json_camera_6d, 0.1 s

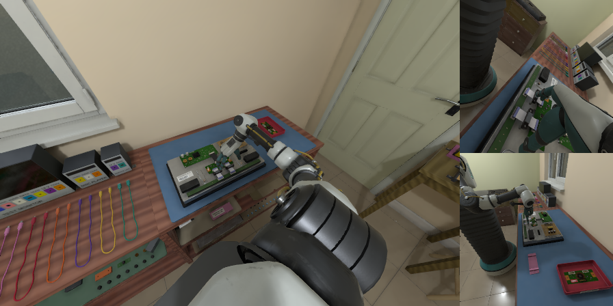R 0 49 787, -1 69 72, -86 36 -36, 96, tips 15 -12 123, 23 105 125, 6 103 125, -10 40 66, -21 39 60. Base. Head -46 46. Camera 713, 0 -69 -72
{"arm": {"position": [0.000, 0.049, 0.787], "rotation": [0.509, 0.623, -0.594, -0.861, 0.362, -0.357], "gripper": 0.096, "thumb": [0.015, -0.012, 0.123], "index": [0.023, 0.105, 0.125], "middle": [0.006, 0.103, 0.125], "ring": [-0.010, 0.040, 0.066], "little": [-0.021, 0.039, 0.060]}, "base": [0.000, 0.000, 0.000], "head": [-0.798, 0.799]}

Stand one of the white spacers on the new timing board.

{"arm": {"position": [-0.006, 0.047, 0.788], "rotation": [0.479, 0.635, -0.606, -0.878, 0.340, -0.337], "gripper": 0.089, "thumb": [0.015, -0.001, 0.124], "index": [0.023, 0.093, 0.126], "middle": [0.006, 0.091, 0.125], "ring": [-0.010, 0.040, 0.066], "little": [-0.021, 0.039, 0.060]}, "base": [0.000, 0.000, 0.000], "head": [-0.797, 0.799]}
